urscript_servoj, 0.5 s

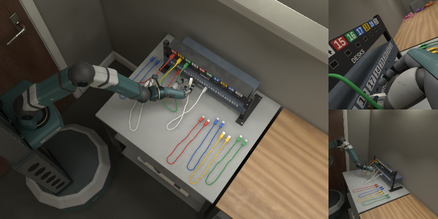R joints 31 49 98 -46 80, 707 -345 927, 96 12 -27, 13 -99 1, 13, tips 15 27 124, 15 66 126, 6 44 74. Torso joints 573. Base. Camera 111 -866 2480, 25 29 -92, 75 -67 -1
servoj([0.5386, 0.8620, 1.7188, -0.7998, 1.3925])
rq_move(220)
set_thumb([0.015, 0.027, 0.124])
set_index([0.015, 0.066, 0.126])
set_middle([0.006, 0.044, 0.074])
set_torso([0.573])
set_base([0.000, 0.000, 0.0000])

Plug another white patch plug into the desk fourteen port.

servoj([0.5326, 0.9174, 1.6725, -0.8154, 1.4014])
rq_move(223)
set_base([0.000, 0.000, 0.0002])
